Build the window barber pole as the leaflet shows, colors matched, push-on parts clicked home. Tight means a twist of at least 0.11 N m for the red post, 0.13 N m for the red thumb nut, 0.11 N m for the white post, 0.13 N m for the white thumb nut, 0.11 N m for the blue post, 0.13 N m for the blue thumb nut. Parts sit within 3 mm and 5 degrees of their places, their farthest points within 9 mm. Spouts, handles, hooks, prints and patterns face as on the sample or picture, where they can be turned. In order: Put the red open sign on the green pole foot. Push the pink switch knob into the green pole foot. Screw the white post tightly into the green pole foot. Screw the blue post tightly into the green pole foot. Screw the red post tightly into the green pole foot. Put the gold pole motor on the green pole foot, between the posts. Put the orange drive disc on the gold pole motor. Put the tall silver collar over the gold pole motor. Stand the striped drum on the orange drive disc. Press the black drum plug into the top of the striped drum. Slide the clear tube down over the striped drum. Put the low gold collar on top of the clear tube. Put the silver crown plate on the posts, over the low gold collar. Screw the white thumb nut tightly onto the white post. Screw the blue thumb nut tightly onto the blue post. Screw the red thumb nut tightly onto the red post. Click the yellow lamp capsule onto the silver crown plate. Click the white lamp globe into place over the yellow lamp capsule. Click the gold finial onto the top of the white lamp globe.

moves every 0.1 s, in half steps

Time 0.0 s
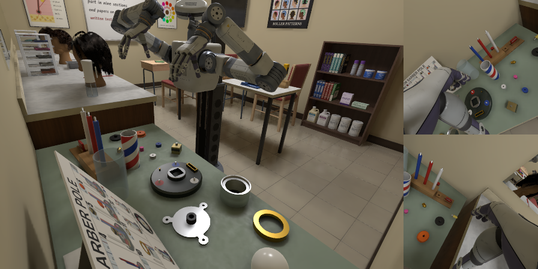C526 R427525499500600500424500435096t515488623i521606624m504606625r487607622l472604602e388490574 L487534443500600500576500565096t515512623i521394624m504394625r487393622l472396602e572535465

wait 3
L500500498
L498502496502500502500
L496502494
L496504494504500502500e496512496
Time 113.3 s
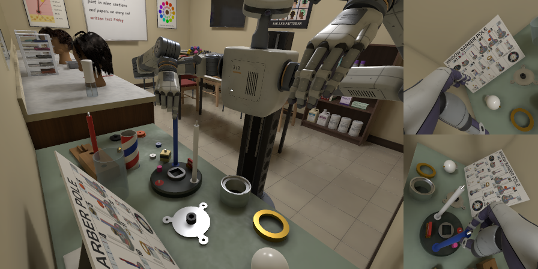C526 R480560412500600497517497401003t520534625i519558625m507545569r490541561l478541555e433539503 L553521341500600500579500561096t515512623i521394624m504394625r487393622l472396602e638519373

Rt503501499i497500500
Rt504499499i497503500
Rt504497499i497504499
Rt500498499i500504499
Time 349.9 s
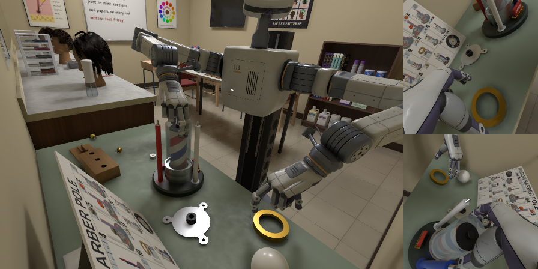C526 R485564397499600499540500408084t514497625i523596626m507596625r490543556l478542551e439509493 L554597350500600500600500507096t515512623i524395625m506394625r490459566l478461560e652532381

R500452500m500507500r500499503l500499503 L500528498500504500500
R496428506500502500500t501497500i500503500r500498507l501498506e508466512 L500512500
R488418516500506500500i500501500l501499504 L500504500
R465426541500518500500r500499503
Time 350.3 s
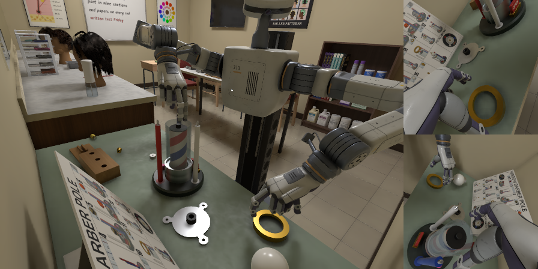C526 R484550399498600499537500407094t515493624i523601626m507602625r490540562l478540556e440503495 L554600350500600501600500506096t515512623i524395625m506394625r490459566l478461560e651533380

R444446564500528500500r500500502l500500502
R432478578500534498500r500500502e483486598
R432508576500538498500
R442548566500538498500r500500502l501500501
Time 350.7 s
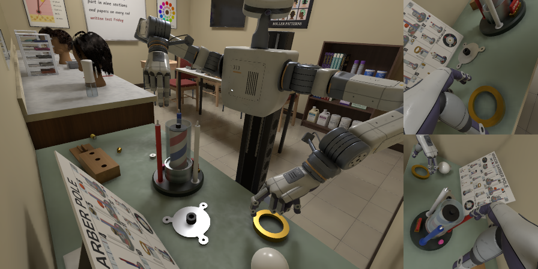C526 R471547414499600499513499401094t515492624i523601626m507602625r490540564l478540558e437500513 L554600350500600500600500506096t515512623i524395625m506394625r490459566l478461560e651533380

R453578553502536500500r500500502l501500501
R461600543502534500500
R465606537500534500500l500499501e489532532
R469606535500532500500e489534524
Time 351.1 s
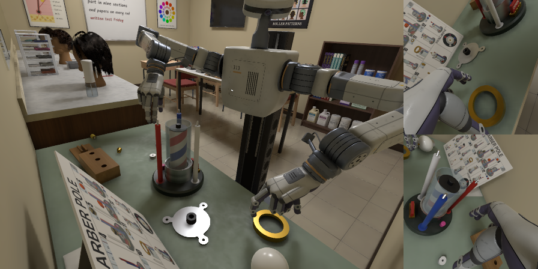C526 R464564422499600500492500400094t515492624i523601626m507602625r490540566l479540559e435507523 L554600350500600500600500506096t515512623i524395625m506394625r490459566l478461560e651533380

R469604535500532500500e489538520
R471598533500530500500
R473590531500528500500
R479566521500520500500
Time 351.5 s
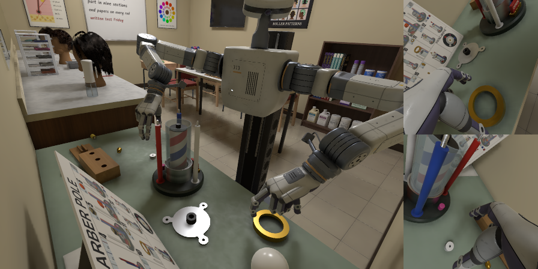C526 R457586430500600500469500405094t515492624i523601626m507602625r490540566l478539560e432515527 L554600350500600500600500506096t515512623i524395625m506394625r490459566l478461560e651533380

R488544516500514500500
R494522508
hold
hold
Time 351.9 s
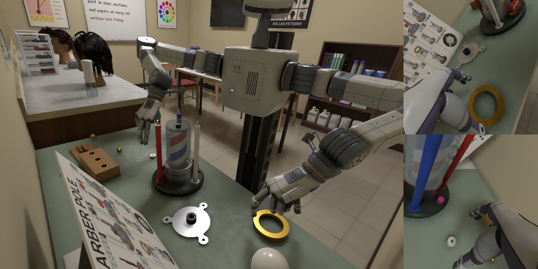C526 R456590431500600500465500406094t515492624i523601626m507602625r490540566l478539560e432519528 L554600350500600500600500506096t515512623i524395625m506394625r490459566l478461560e651533380

hold
hold
L498516502
L498534504
L498548504
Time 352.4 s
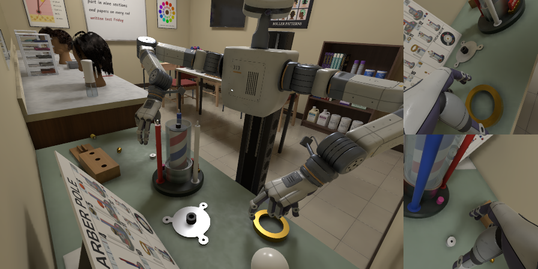C526 R456590431499600500465500406094t515492624i523601626m507602625r490540566l478539560e432519528 L554604350500600500600500506096t515512623i524395625m506394625r490459566l478461560e651534379

L498550502
L500544502
L500534502
L500518500
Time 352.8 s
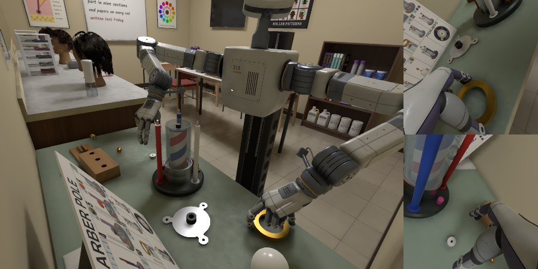C526 R456590431499600500465500406094t515492624i523601626m507602625r490540566l478539560e432519528 L554612351500600501600500506096t515512623i524395625m506394625r490459566l478461560e649535378

hold
hold
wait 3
Lt500491502i500506501m500506501
Li500506501
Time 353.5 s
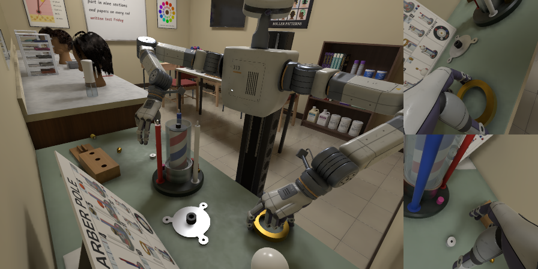C526 R456590431499600500465500406094t515492624i523601626m507602625r490540566l478539560e432519528 L554612351500600500600500506095t515508624i523399626m506397625r490459566l478461560e649536378

Lt500492501i500504500m500506500
Lt500499500i500496499m500504500
Lm500504500
Lm500505500
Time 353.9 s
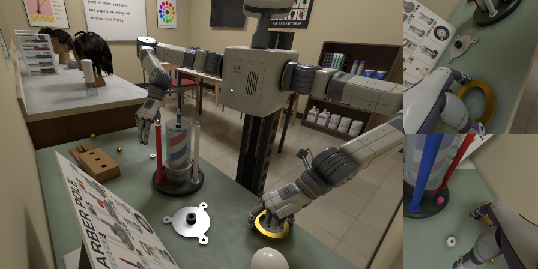C526 R456590431499600500465500406094t515492624i523601626m507602625r490540566l478539560e432519528 L554612351500600500600500506094t515508624i524397625m506402625r490459566l478461560e649536378

Lt500494501i500499500m500501500
Lt500487502i500504501m500503500r500500498l501499498
Lt500482503i500506502m500506501r500500497
Li500506502m500510500l501499497
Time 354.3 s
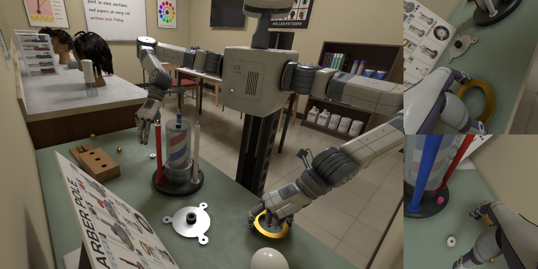C526 R456590431499600500465500406094t515492624i523601626m507602625r490540566l478539560e432519528 L554612351500600500600500506089t515503625i524398626m506400625r490459564l479461558e649536378

Lt500486501m500511500r500500497
Li499507502r500500497l501500498
Ll500500498
Lt500485502i500505501r500500497l500500498
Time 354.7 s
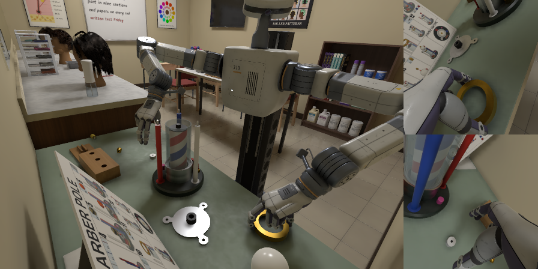C526 R456590431499600500465500406094t515492624i523601626m507602625r490540566l478539560e432519528 L554612351500600500600500506089t515504624i523400626m506402625r490459561l479460555e649536378

hold
Lr500499497l500499498
L500488500
L500470502
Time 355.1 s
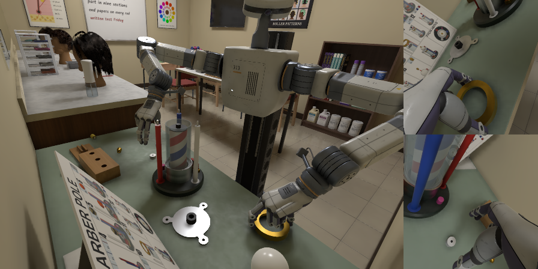C526 R456590431499600500465500406094t515492624i523601626m507602625r490540566l478539560e432519528 L554611351500600501600500506089t515506624i524401626m506403625r490459558l478459553e649536378

L496452518t500483502i500503501m500508500r500499498l500499498e512486506
L489444542e514486508
L482438564e518488510
L478438579e514492510
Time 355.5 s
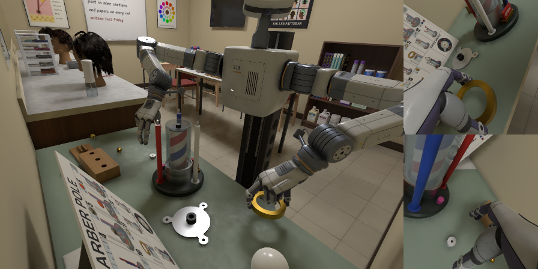C526 R456590431500600500465500406094t515492624i523601626m507602625r490540566l478539560e432519528 L551599360500600500600500506089t514505624i524400626m506402625r490458556l478458551e652533380

L478436585e508492506
L476436589e500488504
L476436589
L476438589
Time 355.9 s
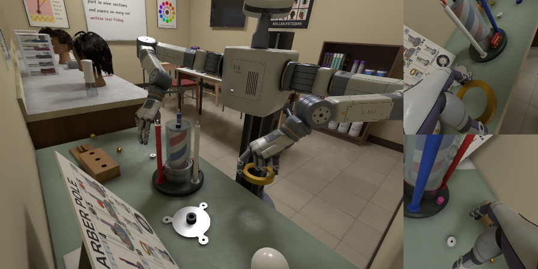C526 R456590431499600500465500406094t515492624i523601626m507602625r490540566l478539560e432519528 L547588376500600500600500506089t514505624i524400626m506402625r490458556l478458551e653531381

L476438585
L474436585
L466434579
L456430573
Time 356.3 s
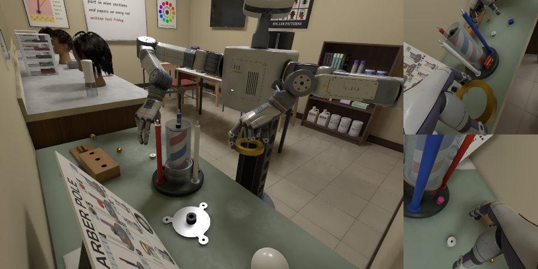C526 R456590431499600500465500406094t515492624i523601626m507602625r490540566l478539560e432519528 L540573395500600500600500506089t514505624i524400626m506402625r490458556l478458551e646527377

L440428554e419450460
L427428536e407438463
L417430518e401442469
L412434504e403450477
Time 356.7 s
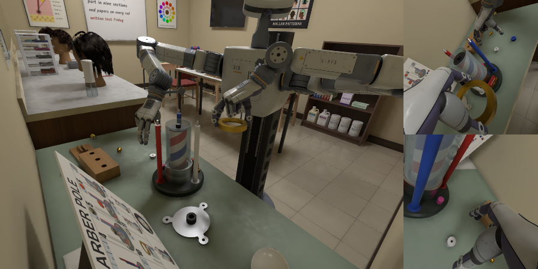C526 R456590431499600500465500406094t515492624i523601626m507602625r490540566l478539560e432519528 L526559401501600500600499506089t514505624i524400626m506402625r490458556l478458551e628516370

L410436494e406454485
L410438492
L410438492
L408438491
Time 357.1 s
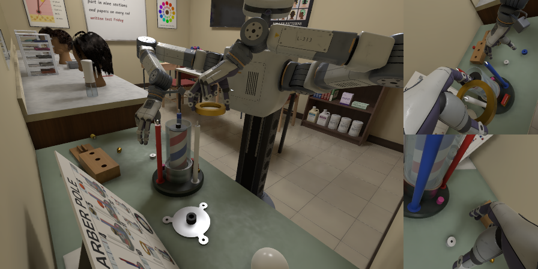C526 R456590431499600500465500406094t515492624i523601626m507602625r490540566l478539560e432519528 L507546400501600501600499506089t514505624i524400626m506402625r490458556l478458551e609507368

L406438489
L404444489
L416482492e426486510
L434532494e444504504
